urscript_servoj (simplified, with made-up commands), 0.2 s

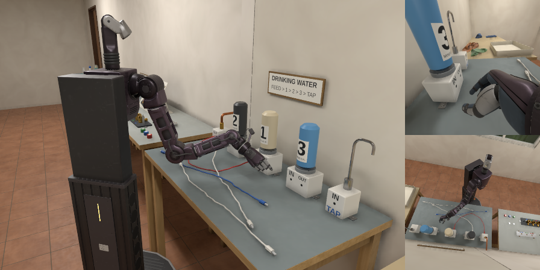R joints 1 14 77 99 -26 -63 90, 119 -676 94, 35 -62 -71, -87 -50 0, 13, tips 13 21 105, 12 57 106, 6 36 62, -8 34 55, -18 32 50. Torso joints 773. Base. Camera -1089 -718 636, 91 26 -32, 27 -96 -1
servoj([0.0244, 0.2362, 1.3503, 1.7260, -0.4531, -1.1033, 1.5740])
rq_move(215)
set_thumb([0.013, 0.021, 0.105])
set_index([0.012, 0.057, 0.106])
set_middle([0.006, 0.036, 0.062])
set_ring([-0.008, 0.034, 0.055])
set_little([-0.018, 0.032, 0.050])
set_torso([0.773])
set_base([0.000, 0.000, 0.0000])

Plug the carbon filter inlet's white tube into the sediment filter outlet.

servoj([0.0252, 0.2325, 1.3487, 1.7334, -0.4559, -1.1057, 1.5740])
set_thumb([0.012, 0.021, 0.105])
set_little([-0.018, 0.033, 0.049])
set_base([-0.015, -0.028, -0.0259])
